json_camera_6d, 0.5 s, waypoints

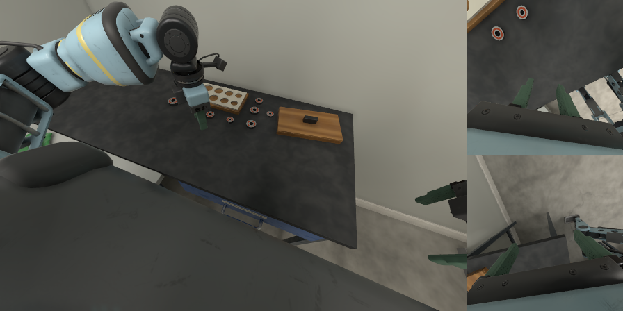R 407 147 319, 0 55 83, -39 77 -51, 110. L -99 -107 460, 1 54 84, 42 76 -50, 46. Base. Head 23 57. Camera 1257, 0 -54 -84
{"right": {"position": [0.407, 0.147, 0.319], "rotation": [0.921, 0.327, -0.213, -0.391, 0.766, -0.511], "gripper": 0.110}, "left": {"position": [-0.099, -0.107, 0.460], "rotation": [0.909, -0.353, 0.222, 0.417, 0.762, -0.496], "gripper": 0.046}, "base": [0.000, 0.000, 0.000], "head": [0.400, 0.999]}

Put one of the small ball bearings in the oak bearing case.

{"right": {"position": [0.407, 0.147, 0.319], "rotation": [0.921, 0.327, -0.213, -0.391, 0.766, -0.510], "gripper": 0.110}, "left": {"position": [-0.099, -0.107, 0.460], "rotation": [0.909, -0.353, 0.222, 0.417, 0.762, -0.496], "gripper": 0.046}, "base": [0.111, -0.006, -0.012], "head": [0.400, 0.999]}
